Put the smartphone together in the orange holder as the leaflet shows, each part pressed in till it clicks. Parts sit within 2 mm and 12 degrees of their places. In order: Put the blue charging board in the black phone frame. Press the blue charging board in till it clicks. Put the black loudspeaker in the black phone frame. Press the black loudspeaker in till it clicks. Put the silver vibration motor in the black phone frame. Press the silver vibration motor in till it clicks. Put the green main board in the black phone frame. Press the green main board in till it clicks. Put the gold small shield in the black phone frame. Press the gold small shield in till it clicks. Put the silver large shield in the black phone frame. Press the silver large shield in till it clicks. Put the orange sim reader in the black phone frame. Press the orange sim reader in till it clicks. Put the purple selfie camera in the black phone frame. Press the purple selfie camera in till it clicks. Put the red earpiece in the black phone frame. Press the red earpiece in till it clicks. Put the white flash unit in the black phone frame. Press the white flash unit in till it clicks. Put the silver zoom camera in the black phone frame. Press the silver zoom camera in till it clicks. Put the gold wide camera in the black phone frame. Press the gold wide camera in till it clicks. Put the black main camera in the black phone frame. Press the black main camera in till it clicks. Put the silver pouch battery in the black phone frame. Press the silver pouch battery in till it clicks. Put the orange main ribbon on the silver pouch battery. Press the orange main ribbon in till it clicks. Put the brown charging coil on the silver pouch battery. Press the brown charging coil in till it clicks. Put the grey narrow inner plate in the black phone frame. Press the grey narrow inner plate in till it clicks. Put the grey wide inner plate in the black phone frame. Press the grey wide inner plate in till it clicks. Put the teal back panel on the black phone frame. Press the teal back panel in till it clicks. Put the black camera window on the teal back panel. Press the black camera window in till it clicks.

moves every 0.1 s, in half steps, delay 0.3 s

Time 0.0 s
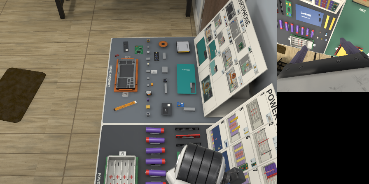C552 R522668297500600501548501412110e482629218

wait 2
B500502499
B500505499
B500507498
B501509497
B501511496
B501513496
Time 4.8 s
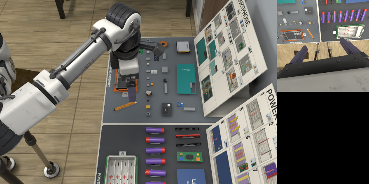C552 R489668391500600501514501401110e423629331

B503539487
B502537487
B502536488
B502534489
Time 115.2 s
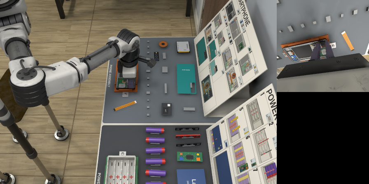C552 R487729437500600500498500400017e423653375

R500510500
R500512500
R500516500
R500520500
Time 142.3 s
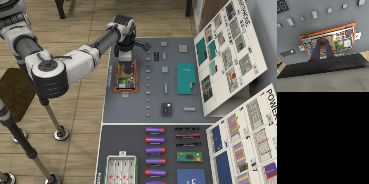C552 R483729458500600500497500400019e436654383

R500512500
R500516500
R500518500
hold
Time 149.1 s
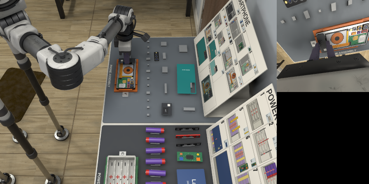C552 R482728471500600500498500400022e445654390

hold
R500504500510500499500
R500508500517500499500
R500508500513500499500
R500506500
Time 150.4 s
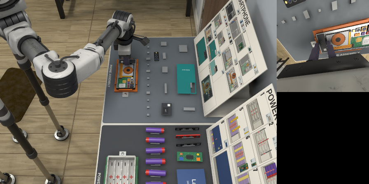C552 R482730471501600509497509400025e441658386

R500496500496500500500
R499492497490500501500
R499494483487498501500e508474510
R500498471490500501500
R498504477493500500500
R498508492497500501500
R501510498
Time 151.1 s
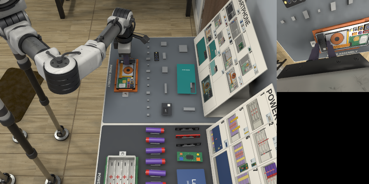C552 R482729470500600503498503400025e443655387

R502512501
R500516500
R500520500
hold
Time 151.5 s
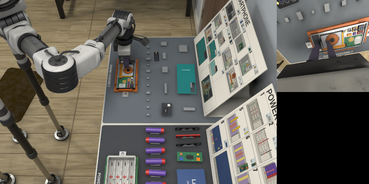C552 R482730467500600500498500400025e442654387

hold
R501504498
R502490497499500502538
R508482491
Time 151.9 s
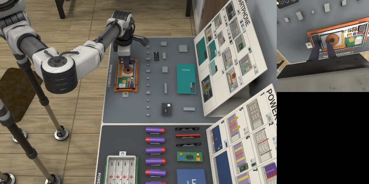C552 R482730467501600501498501400025e442654387

R516482479
R529490455498502499500e478488483
R546496432e471492479
R556500417500502500500e469500478
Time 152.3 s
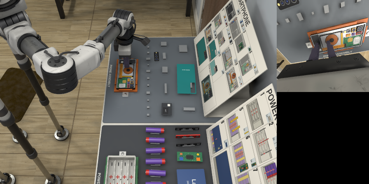C552 R482728466500600500498500400025e441654386

R560502410500502500500e471508479
R561500409500502500500e478504486
R561500409500502500500e485504490
R561500409498504499500
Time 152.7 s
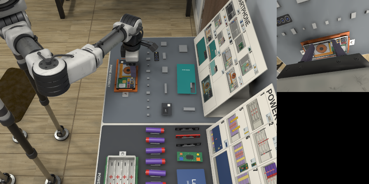C552 R491727453500600500497500400063e436653383

R561500406
R560502408
R560500410500502500500e505506503
R555500422e510504507
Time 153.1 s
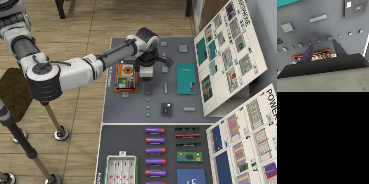C552 R504727434500600500495500400063e432654380

R545502434498502499500e512504508
R529510459
R515518481
hold
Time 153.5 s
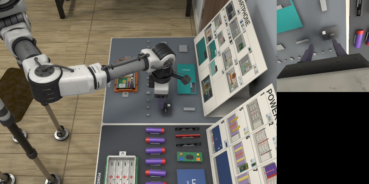C552 R516727415500600501493500400063e434656381

R500506500
hold
hold
hold
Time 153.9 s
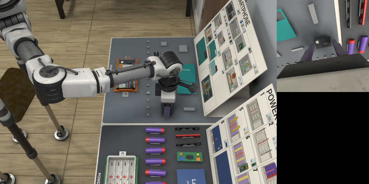C552 R521730409500600500493500400063e435658382

R500504500
R500508500
R500512500
R500512500
R500508500
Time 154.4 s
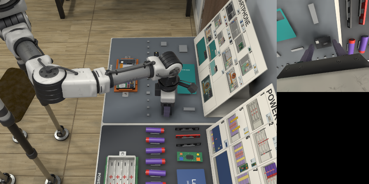C552 R520730409500600500493500400063e435659382

R500504500
hold
R500500500500500500490
hold
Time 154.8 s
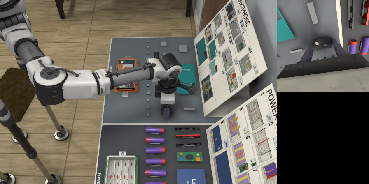C552 R520732409500600500493500400063e435660382

hold
hold
hold
hold
hold
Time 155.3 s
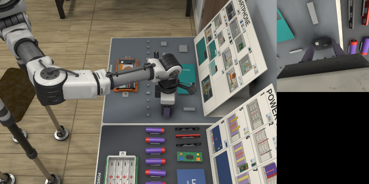C552 R520732409500600500493500400054e435660382

hold
R500492500
R500484500
R496478502
R487476509
R467482526
R444490542502498501500e470482483
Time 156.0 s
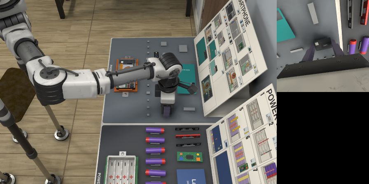C552 R520731409500600500493500400054e435659381

R426496555e461480479
R418500561500498500500
R416502564500498500500
R416500564502496501500
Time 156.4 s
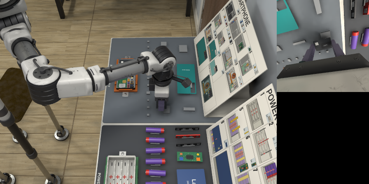C552 R512727416500600500494500400054e429655378

R414500566e475486491
R416500564502498501500
R425500557500498500500
R438500548
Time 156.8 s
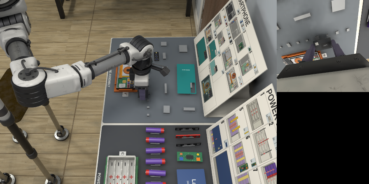C552 R496727427501600500495500400054e423654375

R458504532501498503500
R476508518
R490508508
hold
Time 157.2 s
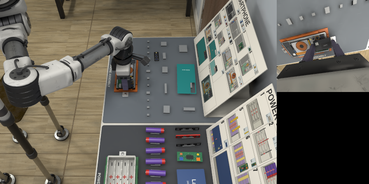C552 R480727439501600500497500400054e420652374

hold
hold
hold
R500504500
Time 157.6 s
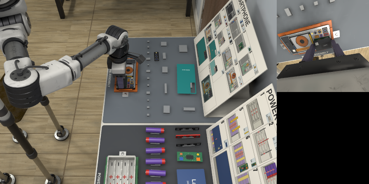C552 R477728442500600500497500400054e420652374

R498506499500502500500
R498506499
R500504500
R500504500
R500502500500500500503
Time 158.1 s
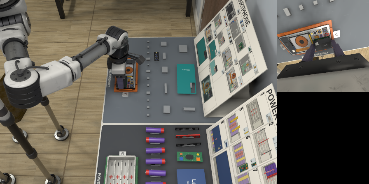C552 R477729442500600500496500400054e420653374

hold
hold
hold
hold
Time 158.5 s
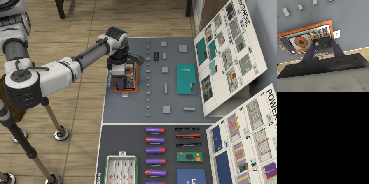C552 R477730442500600500496500400054e420653374

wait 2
R502496501
R502494501500500500474
R502494501
hold
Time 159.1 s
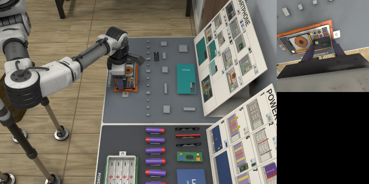C552 R477730442500600500496500400057e420653374

hold
hold
hold
R500502500
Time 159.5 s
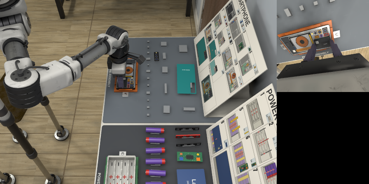C552 R477729442500600500496500400039e420653374

R500506500
R500510500
R500512500
R500512500
R500516500e501500498
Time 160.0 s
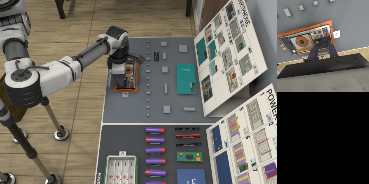C552 R477729442500600500496500400031e420653374

R500520500500500500500
hold
hold
R500502500
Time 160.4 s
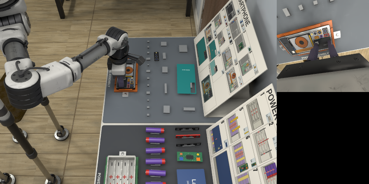C552 R477730442500600500496500400031e420653374

R503488499500498500500
R512482500500492500500
R523482501500484500540
R546492503500470500540
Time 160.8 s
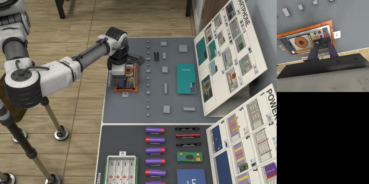C552 R477730442500600500496500400031e420653374

R565498506500456500540
R579500506500446500540e557504530
R587500506500442500540
R588500507500440500531
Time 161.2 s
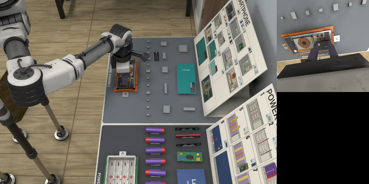C552 R482727442500600500509500400031e423653375

R588500507500440500500
R588500507501440498500e553512536
R587500506499440497500e556508543
R587500506498440499500e553512544
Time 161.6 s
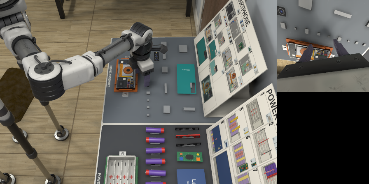C552 R500727444499600500548501412076e435655382

R588502507498440499500e554516549
R589500505501440498500e555510555
R587500506501440498500
R578498505499446497500
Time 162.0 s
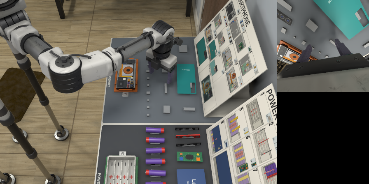C552 R521727445499600500584501446078e450658394

R563504505498456499500
R543510504498472499500
R523516501499486497500
R507512500
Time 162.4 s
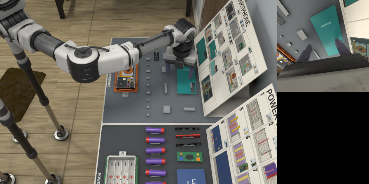C552 R538727447499600500599501484078e460661405

hold
R500500500500500500500
hold
hold
